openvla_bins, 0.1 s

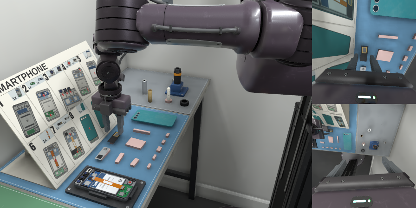R 41 -343 970, 1 88 48, 17 -48 86, 110. L -135 80 901, 0 88 48, 94 16 -29, 36. Base. Camera 548, -1 -88 -48

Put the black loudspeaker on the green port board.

128 128 128 128 128 128 255 128 130 129 128 128 128 84 128 128 128
